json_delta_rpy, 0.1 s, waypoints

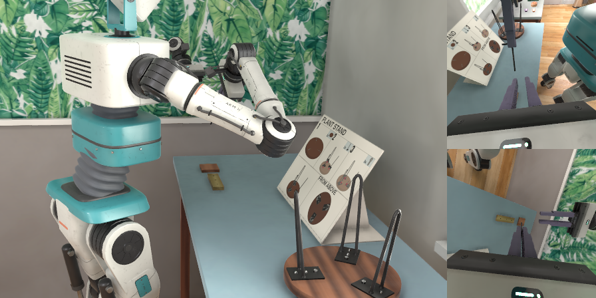R 376 -59 316, 20 64 -74, 24 70 67, 4. L 388 71 294, -15 -69 -71, -98 20 0, 21. Base. Camera -637 -1308 666, 61 74 -29, 77 -63 3

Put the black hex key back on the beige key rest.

{"right": {"position": {"x": -2.5, "y": 34.1, "z": 7.1}, "rotation": {"roll": 2.5, "pitch": -1.1, "yaw": 5.5}, "grip": 0.00}, "left": {"position": {"x": 0.0, "y": -21.0, "z": 1.2}, "rotation": {"roll": -0.2, "pitch": -0.2, "yaw": 0.2}}, "base": {"forward": -0.1, "left": 0.0, "turn_left": 0.0}}
